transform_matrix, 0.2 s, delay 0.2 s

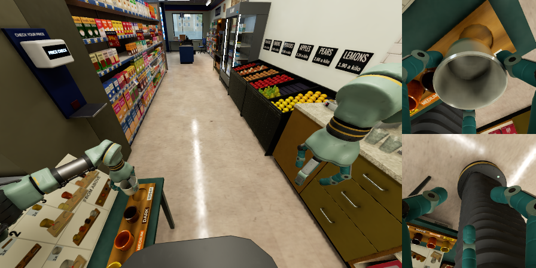R 312 -329 434, 0 0 -100, -100 9 0, 60, tips 0 -38 147, 33 19 147, -33 19 146. L 509 312 152, 3 0 -100, 99 -12 3, 71, tips 0 45 146, 37 -21 146, -37 -21 147. Base. Head -5 38. Camera 112 -8 759, 78 -7 -62, -9 -100 0
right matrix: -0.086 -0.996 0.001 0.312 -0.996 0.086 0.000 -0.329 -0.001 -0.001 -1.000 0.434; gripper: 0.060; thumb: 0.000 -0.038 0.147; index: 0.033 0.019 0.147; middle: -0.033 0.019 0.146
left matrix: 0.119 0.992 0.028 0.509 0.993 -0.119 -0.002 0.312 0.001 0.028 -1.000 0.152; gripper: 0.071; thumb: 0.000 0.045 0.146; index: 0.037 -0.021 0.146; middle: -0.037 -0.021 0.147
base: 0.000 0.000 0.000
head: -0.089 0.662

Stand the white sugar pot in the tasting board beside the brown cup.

right matrix: -0.086 -0.996 0.000 0.311 -0.996 0.086 -0.001 -0.329 0.001 -0.001 -1.000 0.434; thumb: 0.000 -0.037 0.147; middle: -0.033 0.020 0.146
left matrix: 0.176 0.984 0.034 0.515 0.984 -0.176 -0.005 0.302 0.001 0.034 -0.999 0.129; gripper: 0.056; thumb: 0.000 0.033 0.145; index: 0.023 -0.013 0.143; middle: -0.023 -0.013 0.143
